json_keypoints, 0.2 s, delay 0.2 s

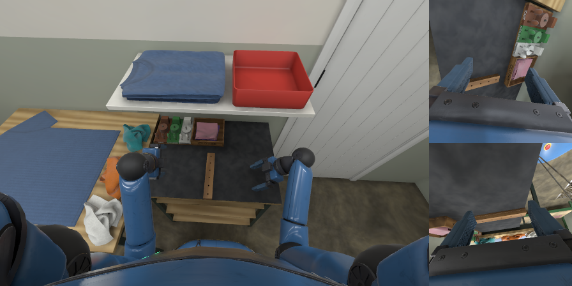R 429 -158 89, 0 61 -80, -100 0 0, 94. L 433 230 201, 56 0 -83, 83 0 56, 94. Head 3 54. Camera 103 4 794, 58 3 -81, 5 -100 0
{"right": {"points": [429.7, -230.3, 184.7, 486.4, -157.6, 89.0, 372.4, -157.6, 89.5]}, "left": {"points": [365.6, 230.1, 300.5, 480.0, 230.0, 233.0, 385.6, 229.8, 169.1]}, "head": [0.051, 0.950]}

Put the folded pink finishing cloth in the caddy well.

{"done": true}
